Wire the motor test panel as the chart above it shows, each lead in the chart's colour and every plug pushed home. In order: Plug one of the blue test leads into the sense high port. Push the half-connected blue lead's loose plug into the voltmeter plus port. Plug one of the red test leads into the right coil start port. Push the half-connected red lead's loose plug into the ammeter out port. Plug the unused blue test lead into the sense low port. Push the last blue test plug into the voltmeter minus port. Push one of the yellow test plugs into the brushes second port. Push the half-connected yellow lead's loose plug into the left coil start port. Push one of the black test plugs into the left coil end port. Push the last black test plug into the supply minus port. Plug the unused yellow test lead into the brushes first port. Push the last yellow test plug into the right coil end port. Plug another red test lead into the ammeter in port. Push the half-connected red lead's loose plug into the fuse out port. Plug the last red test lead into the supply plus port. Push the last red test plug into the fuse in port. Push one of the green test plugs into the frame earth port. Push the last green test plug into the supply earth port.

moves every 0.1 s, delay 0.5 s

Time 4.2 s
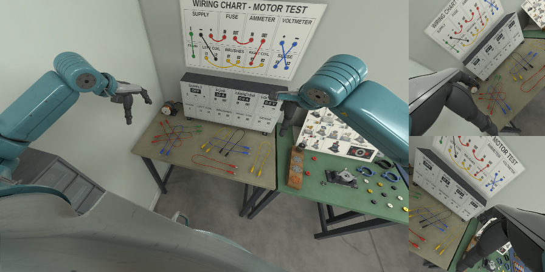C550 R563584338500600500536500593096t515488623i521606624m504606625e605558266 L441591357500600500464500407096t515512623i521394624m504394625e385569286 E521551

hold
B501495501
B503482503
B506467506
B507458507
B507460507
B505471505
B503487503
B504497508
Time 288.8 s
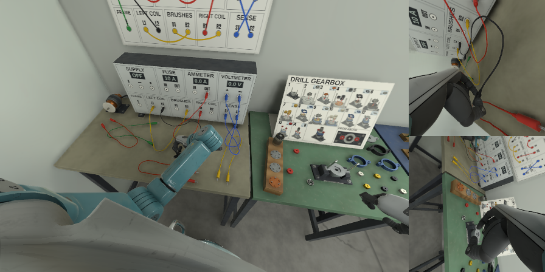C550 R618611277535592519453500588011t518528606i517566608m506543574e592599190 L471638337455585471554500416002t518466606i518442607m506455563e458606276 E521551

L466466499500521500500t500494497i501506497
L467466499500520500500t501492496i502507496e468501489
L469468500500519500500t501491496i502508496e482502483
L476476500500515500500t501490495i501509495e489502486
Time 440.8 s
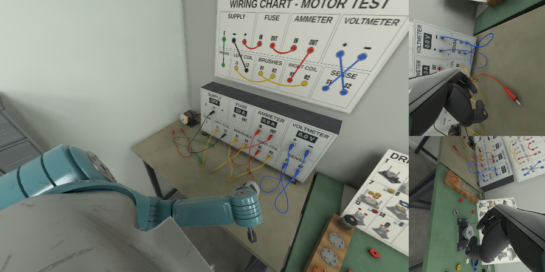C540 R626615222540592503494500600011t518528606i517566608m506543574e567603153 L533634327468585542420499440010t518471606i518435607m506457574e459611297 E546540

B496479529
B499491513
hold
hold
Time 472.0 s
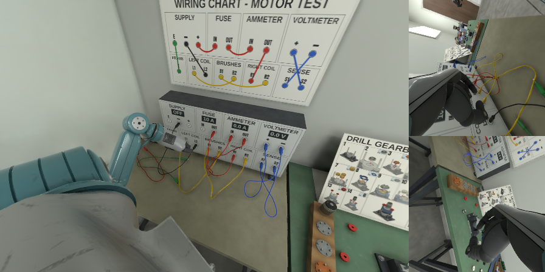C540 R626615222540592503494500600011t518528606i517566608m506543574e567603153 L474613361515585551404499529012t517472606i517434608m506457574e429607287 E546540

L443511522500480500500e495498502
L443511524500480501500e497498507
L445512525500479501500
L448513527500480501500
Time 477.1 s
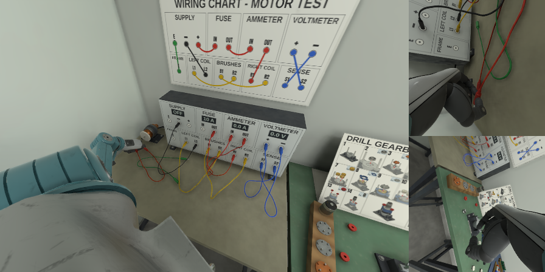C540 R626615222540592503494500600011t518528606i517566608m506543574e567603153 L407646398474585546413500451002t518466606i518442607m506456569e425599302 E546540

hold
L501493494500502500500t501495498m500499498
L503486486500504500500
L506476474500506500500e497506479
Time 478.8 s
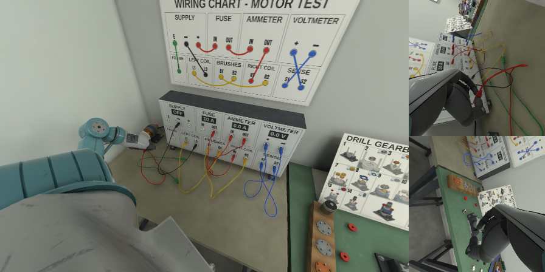C540 R626615222539592503494500600011t518528606i517566608m506543574e567603153 L442616368502586551400499504002t517466606i520442608m506455563e421603286 E546540

L526498545500503499500
L521499548
L517500542
L513501535
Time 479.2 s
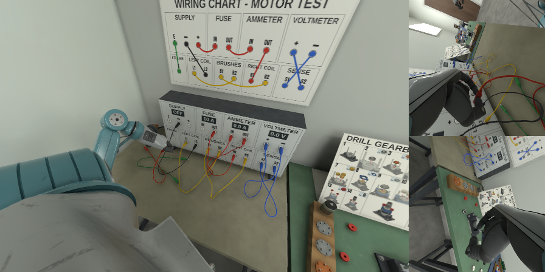C540 R626615222540592503494500600011t518528606i517566608m506543574e567603153 L464610364516587547406499533002t517465606i520442608m506455563e421600296 E546540

L509502524
L505501515
L502500507t502491496i500509495
Lt501494498i499506497m500499499
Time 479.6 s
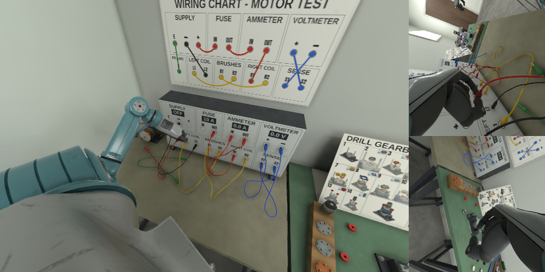C540 R626615222540592503494500600011t518528606i517566608m506543574e567603153 L475610382518587546407500537002t517465606i520442608m506455563e426594313 E546540

Lt501496498
hold
Li501505497
Lt501495497
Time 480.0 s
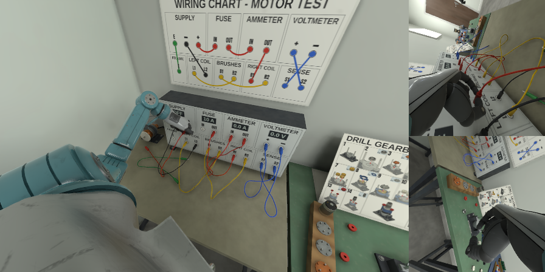C540 R626615222540592503494500600011t518528606i517566608m506543574e567603153 L478610391518587546407500537002t517465606i520442608m506455563e429591318 E546540

hold
hold
hold
hold
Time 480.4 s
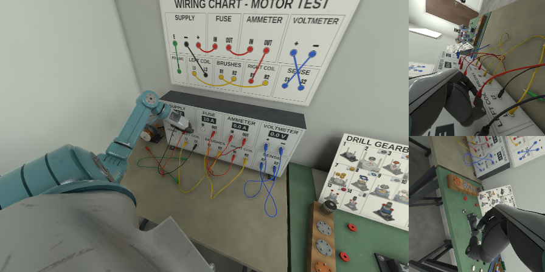C540 R626615222540592503494500600011t518528606i517566608m506543574e567603153 L478610391518587546407500537003t518466607i518443608m506454562e429591318 E546540

L501500501500501500500
L502500502501502500500
L502500503502503499500
L502500503502503499500
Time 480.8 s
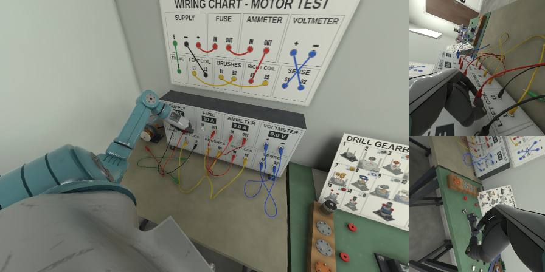C540 R626615222540592503494500600011t518528606i517566608m506543574e567603153 L478610391518587546407500537003t518466607i518443608m506454562e429591318 E546540

L502500503
L502499504
L502499506
L502500506
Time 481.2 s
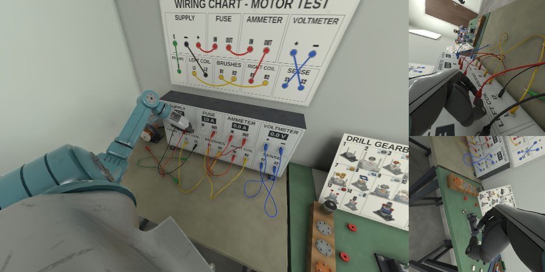C540 R626615222540592503494500600011t518528606i517566608m506543574e567603153 L479610392520586547408500539003t518466607i518443608m506454562e430591319 E546540

L502501505
L502500505
L502500505
Lt499494497i501506497
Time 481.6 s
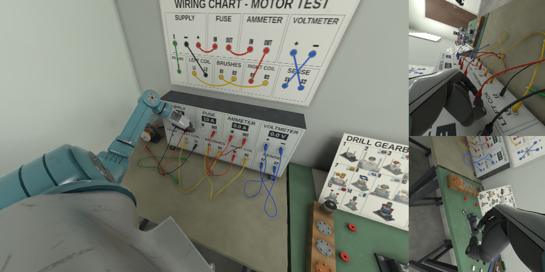C540 R626615222540592503494500600011t518528606i517566608m506543574e567603153 L480610394521585548409500541003t518466607i518443608m506454562e431590320 E546540

Lt499492497i501507497
Lt499491496i502508496
Lt499490495i502509495
L501500502500501500500t500483490i503515490m500501502
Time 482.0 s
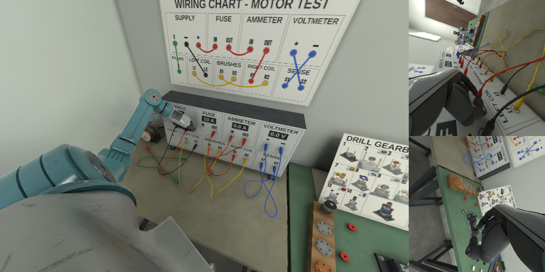C540 R626615222540592503494500600011t518528606i517566608m506543574e567603154 L481610396521585548409500541003t519466606i519443607m506454562e432589322 E546540

L502499504500502500500t502475483i505522483
L502499506500503500500t502474482i505523482m500500501
L502499508500503500500t502473482m500500499
L502500509500503500500
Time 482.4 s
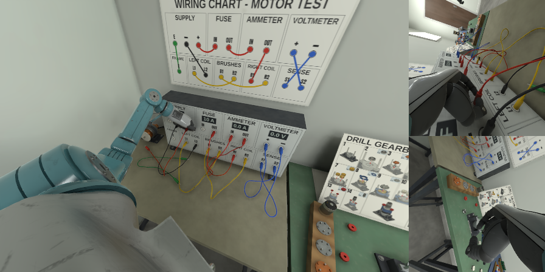C540 R626615222540592503494500600011t518528606i517566608m506543574e567603153 L481610396521585548409500541003t519466606i519443608m506454562e432589322 E546540

L503499510501502500500
L503499510501502500500
L503499510501502499500
L504499512501502499500
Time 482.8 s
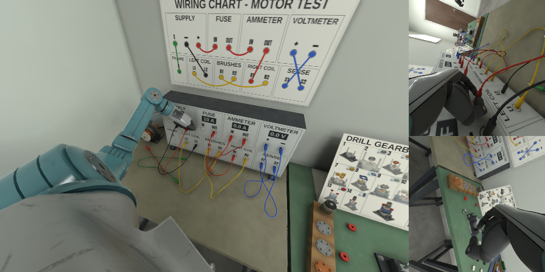C540 R626615222540592503494500600011t518528606i517566608m506543574e567603154 L481610397523586546410500544001t521465607i519443607m506455564e433587325 E546540

L504499514501502499500
L504499514501501500500
L504499512501500500500
L501502503500500500500
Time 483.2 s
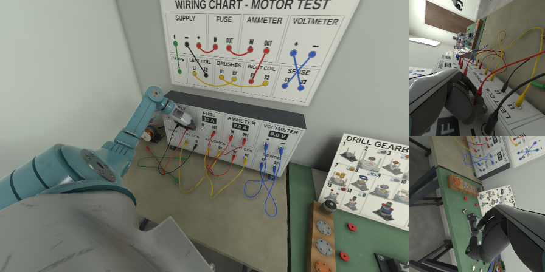C540 R626615222540592503494500600011t518528606i517566608m506543574e567603154 L482610399525586545412500548000t522464606i519443607m506455563e434585327 E546540

hold
hold
hold
hold
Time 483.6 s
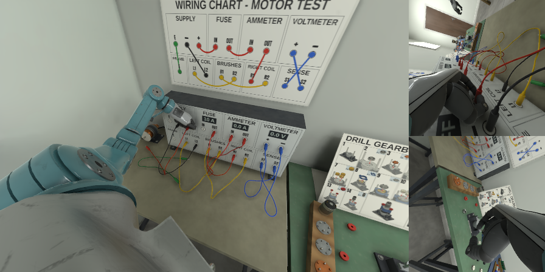C540 R626615222540592503494500600011t518528606i517566608m506543574e567603154 L482610400526586544414500551000t525463605i519443608m506455563e435584329 E546540

hold
L500501501500500500500
hold
hold
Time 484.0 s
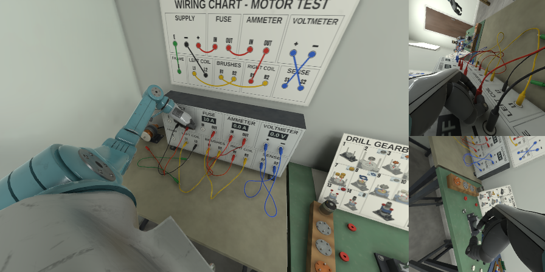C540 R626615222540592503494500600011t518528606i517566608m506543574e567603154 L482610399526586544414500552000t525463605i518443608m506455563e435584328 E546540

L501501502
hold
L500500500
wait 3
L500501501t498484490i504517489
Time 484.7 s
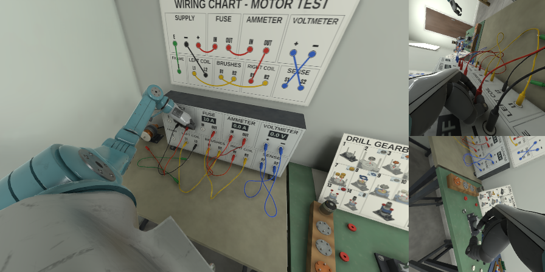C540 R626615222540592503494500600011t518528606i517566608m506543574e567603154 L482610399526586544414500552000t524463606i518443608m506455563e434584328 E546540

L501501503t500496498i501505498
L502502504500499500500t500501500i500499500
Lt500502500
Lt499502500i500498500
Lt500502500i500498500
Lt498506500i499493499m500501503
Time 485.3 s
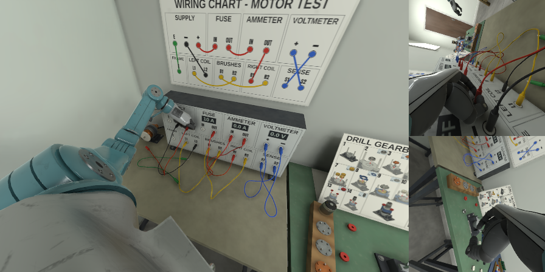C540 R626615222540592503494500600011t518528606i517566608m506543574e567603154 L482610399526586544414500552000t524463606i518442608m506455563e434584328 E546540

Lt496508501m500501506
Lt494505501i499496500m500500506
Li500499500m500500506
Lt495501500m500500505
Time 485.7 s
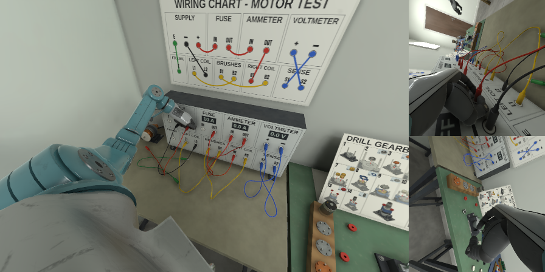C540 R626615222540592503494500600011t518528606i517566608m506543574e567603153 L482611400526586544414500551004t524466606i518440608m506455563e435584328 E546540

L500499501t494501500m500500504
hold
L500498502t494501501
L500497502m500500501
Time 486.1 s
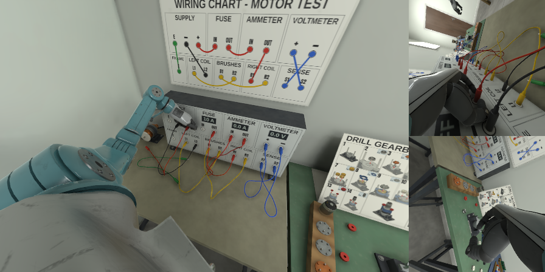C540 R626615222540592503494500600011t518528606i517566608m506543574e567603154 L482611400526586544414500551012t521472606i517434608m506456570e435584328 E546540

L499495499
L496492494t494501500
L492489483
L488485472t498500500
L483481462500500500500t503500500
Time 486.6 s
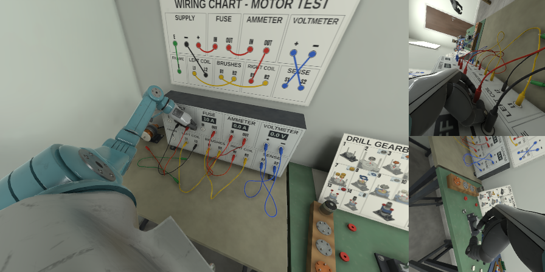C540 R626615222540592503494500600011t518528606i517566608m506543574e567603154 L482611399526586544414500550012t519472607i517434608m506456574e434584328 E546540

L479477462501499499500t504500500
L474473475501497499500
L467473493500495500500e479490494
L460477511499493500500e478481501
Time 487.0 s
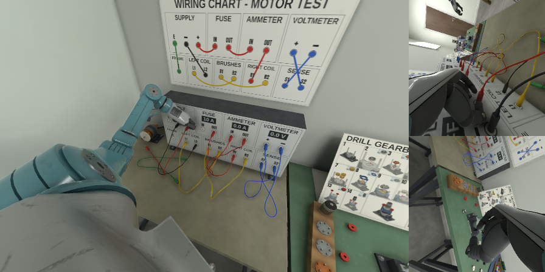C540 R626615222540592503494500600011t518528606i517566608m506543574e567603153 L479607394526586545414500551012t513472607i517434608m506456574e429586323 E546540

L454484523499490500500
L449492528500488500500
L447499528500487500500
L449504527500486501500
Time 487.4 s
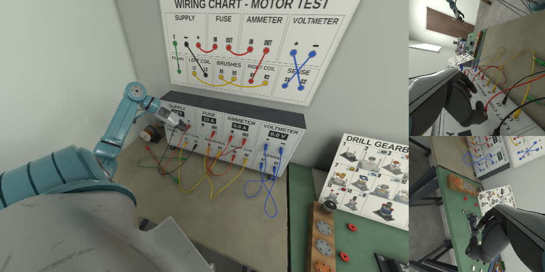C540 R626615222540592503494500600011t518528606i517566608m506543574e567603154 L470596382525585547412500548012t517472607i517434608m506456574e420587316 E546540

L454511525500484501500
L465523520500479501500
L475536514500474501500
L484548508501471501500
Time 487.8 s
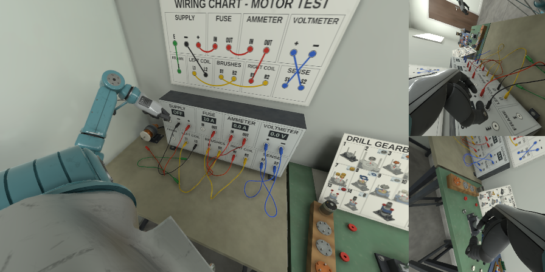C540 R626615222540592503494500600011t518528606i517566608m506543574e567603153 L449591391518585549406500534012t517472607i517434608m506456574e414580317 E546540

L490553505501469501500
L492556504500468501500
L493556505500468500500
L493555505501469500500
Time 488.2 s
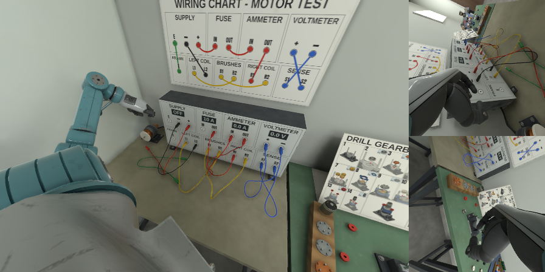C540 R626615222540592503494500600011t518528606i517566608m506543574e567603153 L431598400505585552400501508012t517472607i517434608m506456574e414581315 E546540

L493553505501472501500
L493549505501478501500
L494542505501485500500
L496531504500493500500
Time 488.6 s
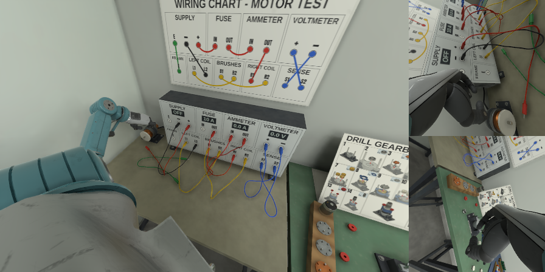C540 R626615222540592503494500600011t518528606i517566608m506543574e567603153 L425620403481585548407500464012t517472607i517434608m506456574e420595305 E546540

L498518503
L499507502
L500502501
hold
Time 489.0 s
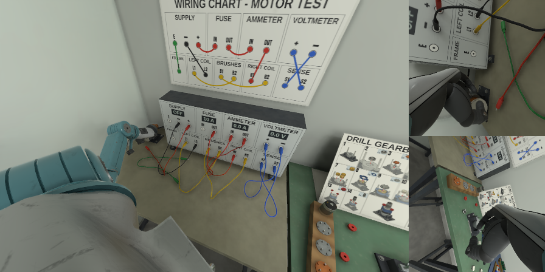C540 R626615222540592503494500600011t518528606i517566608m506543574e567603153 L421641405465585539426500433012t517472607i517434608m506456574e429602302 E546540

hold
hold
hold
hold
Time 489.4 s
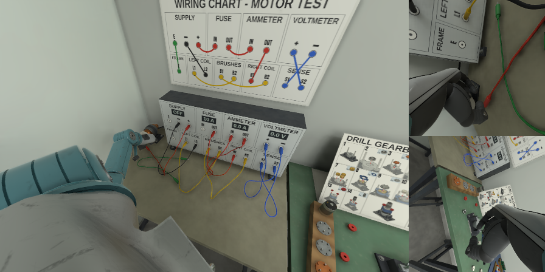C540 R626615222540592503494500600011t518528606i517566608m506543574e567603153 L420648406463585537428500430012t517472607i517434608m506456574e430602303 E546540

L497507504
L495514507501501500500
L495516506
L497514503
L498511502
L499508502
L499506501
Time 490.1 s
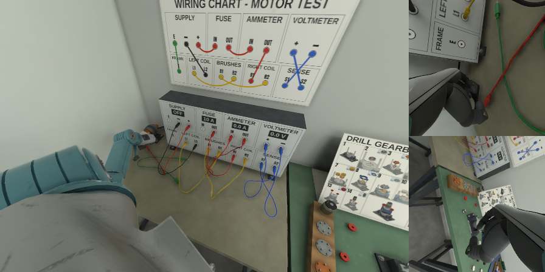C540 R626615222540592503494500600011t518528606i517566608m506543574e567603153 L419650407463585538428500430012t517472607i517434608m506456574e430601305 E546540

L500504501
L500503500
Lt501499500
hold
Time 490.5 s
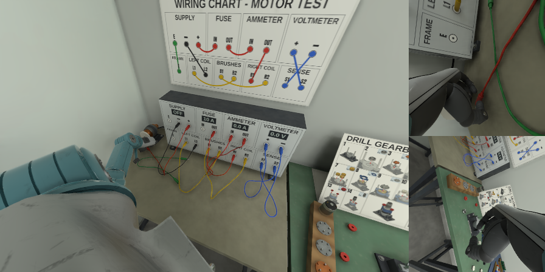C540 R626615222540592503494500600011t518528606i517566608m506543574e567603153 L418655408463585539428500431012t517472607i517434608m506456574e430600307 E546540

Li500500501
Lt501497500i500502501
Lt501495500i501504500
Li500505500
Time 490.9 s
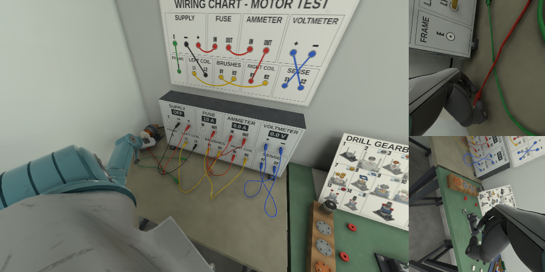C540 R626615222540592503494500600011t518528606i517566608m506543574e567603153 L418656409463585539428501431012t517472606i518434607m506456574e431600307 E546540

Li500505500
Li500504500
Lt500499500i500504500
Lt500498500i500504500
Lt500501500i500500501
Lt501498499i501503499m500500499
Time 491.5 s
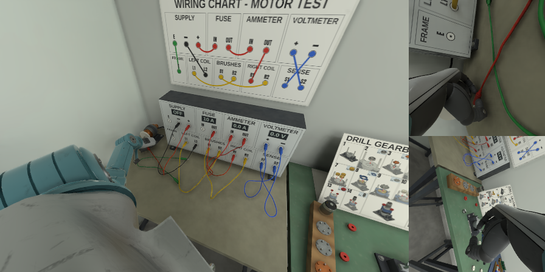C540 R626615222540592503494500600011t518528606i517566608m506543574e567603153 L418656409464585539428501431005t518468606i518438607m507456574e431600308 E546540

Lt501493496i501506496m500500497
Lt501490495i501509495
L500499497m500500497e503502498
L500494495t501490496i502510496m500500497
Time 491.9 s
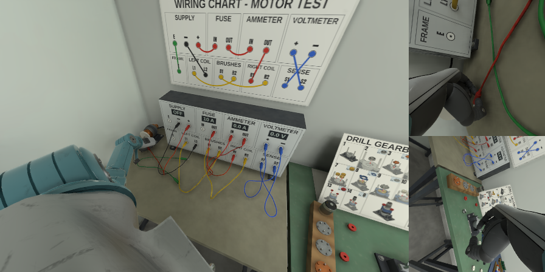C540 R626615222539592503494500600011t518528606i517566608m506543574e567603153 L418656409464585539428501431002t517466606i518441607m507456574e431600308 E546540

L500485492t501492496i502508496m500500497
L500476486t500495498i501505498m500500497
L501470476499503500500t500496498i500504498m500500497
L501467466499508500500m500500497
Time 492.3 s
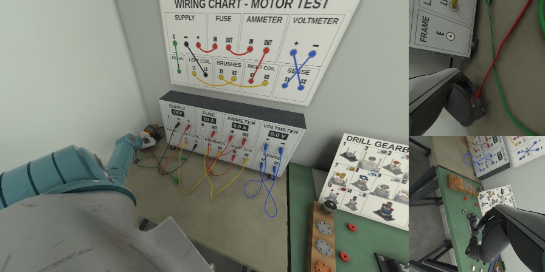C540 R626615222540592503494500600011t518528606i517566608m506543574e567603153 L418656409463585539428501431002t518466605i518442607m507456571e431600307 E546540

L501469455499515500500t501495498i501506497m500500497
L501471447500520500500t501493497m500500497e475499457
L505474444499524499500i502507496m500499498
L510477444499526499500t501491496i502508495
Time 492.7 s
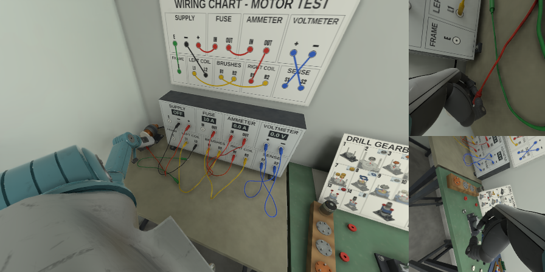C540 R626615222540592503494500600011t518528606i517566608m506543574e567603153 L418649404464585539427500431001t518466606i519442608m507456568e428603299 E546540

L520479447499527499500t501490495i502509494m500499499
L529480450498527499500
L536482452498527499500t501490495i501510494e492493477
L540483454499527500500e495495481
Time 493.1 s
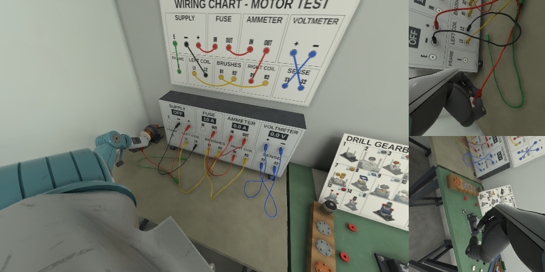C540 R626615222539592503494500600011t518528606i517566608m506543574e567603153 L419636384473585545414500449001t518466606i519442608m507456564e418602282 E546540

L544482461499524500500
L548482470498521499500
L554481482498518499500
L558480492499515499500
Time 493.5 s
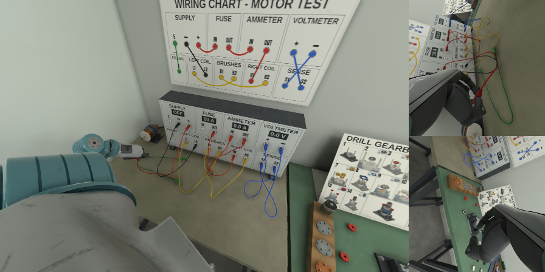C540 R626615222540592503494500600011t518528606i517566608m506543574e567603153 L430627363492586551401499486001t518465606i520442607m507455563e412598268 E546540

L558481500499512499500
L556482507499510499500e510504545
L549486521500507500500e514502552
L542492535500504500500e516498555
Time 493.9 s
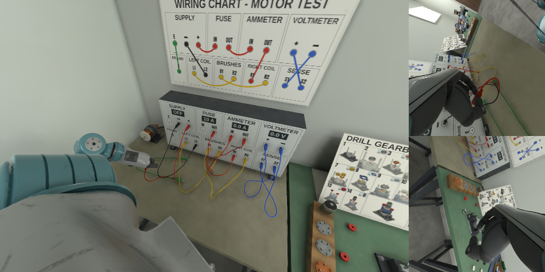C540 R626615222540592503494500600011t518528606i517566608m506543574e567603153 L449619348508587549402499518002t518465606i519442607m507455563e411597267 E546540

L535497546500502499500e519494555
L530498552e522491552
L526499551e522490546
L522500546e522489538
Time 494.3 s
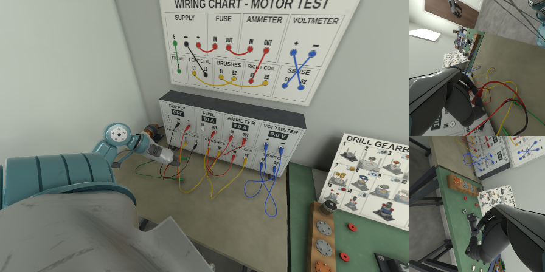C540 R626615222540592503494500600011t518528606i517566608m506543574e567603153 L474611349517587547406500534002t518465606i519442607m507455563e414598286 E546540

L516502538e519491529
L512502530
L508502520
L505501512t501492497i501509496
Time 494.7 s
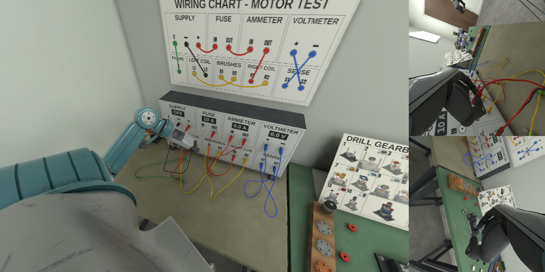C540 R626615222540592503494500600011t518528606i517566608m506543574e567603153 L488610368518587546407500537002t518465606i519442607m507455563e423595308 E546540

L502500506t501493497i501508496
Lt500496499i500505498
hold
hold
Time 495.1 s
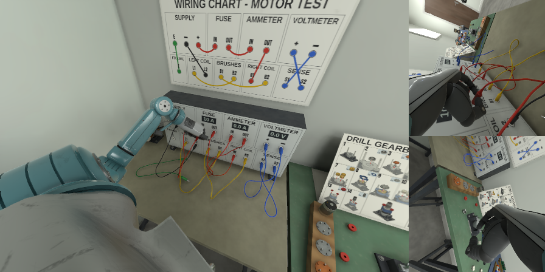C540 R626615222540592503494500600011t518528606i517566608m506543574e567603153 L495610383518587546407500537002t518465606i519442607m507455563e429591318 E546540

hold
hold
hold
hold
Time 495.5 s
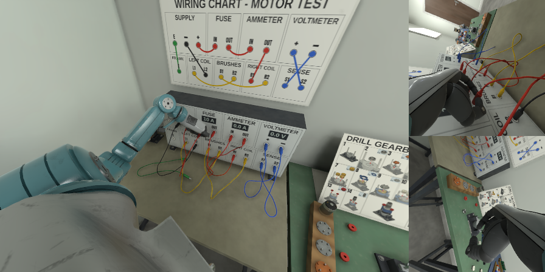C540 R626615222540592503494500600011t518528606i517566608m506543574e567603153 L495610385518587546407500537002t518466606i519443608m507455563e430591319 E546540

hold
hold
hold
L500500501498500501500
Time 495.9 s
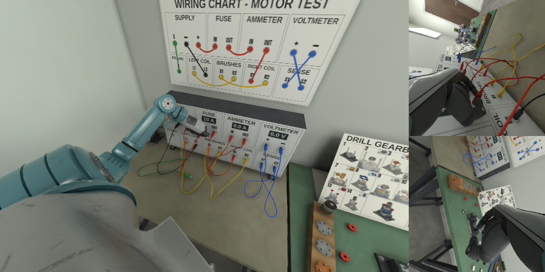C540 R626615222540592503494500600011t518528606i517566608m506543574e567603153 L495610385518587546407500537002t518466606i518443608m507455563e430591319 E546540

L501500502494501502500
L502500503492502503500
L501500504492502503500
L501499504494502503500
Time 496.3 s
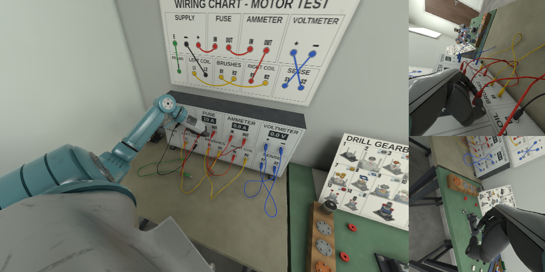C540 R626615222540592503494500600011t518528606i517566608m506543574e567603153 L495610385518587546407500537002t518466606i518443608m507455563e430591319 E546540

L502499505
L502500506
L502501505
L502500505
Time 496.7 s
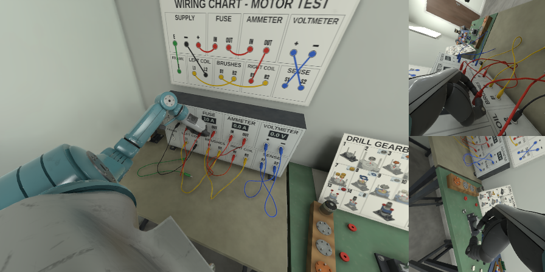C540 R626615222540592503494500600011t518528606i517566608m506543574e567603153 L496611386516591538408500538002t518466606i518443608m507455563e433588324 E546540

Lt501495498i501505497
L501500503t500494497i501506496
Lt500493497i501507496
Lt500492496i502508495
